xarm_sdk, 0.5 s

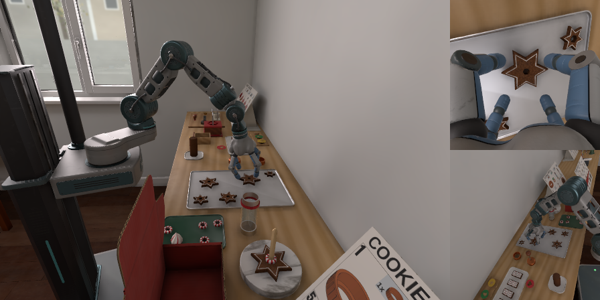R 589 -122 58, 22 -5 -98, 30 -95 11, 86, tips 0 -52 157, 52 0 157, 0 52 157, -52 0 157. Base. Camera 190 -887 540, 33 85 -42, 94 -35 2
arm.set_servo_cartesian([589.2, -121.9, 57.8, 173.5, -11.0, 18.6])
arm.set_gripper_position(454)
arm.move_thumb(0.0, -52.4, 157.3)
arm.move_index(52.2, 0.0, 157.4)
arm.move_middle(0.0, 52.3, 157.3)
arm.move_ring(-52.2, 0.0, 157.4)
base.move(0.0, 0.0, 0.0)

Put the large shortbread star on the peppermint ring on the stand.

arm.set_servo_cartesian([601.7, -125.9, 45.8, 179.9, -0.1, 17.9])
arm.set_gripper_position(456)
arm.move_thumb(0.0, -52.7, 157.1)
arm.move_index(52.4, 0.0, 157.4)
arm.move_middle(0.0, 52.4, 157.3)
arm.move_ring(-52.1, 0.0, 157.1)
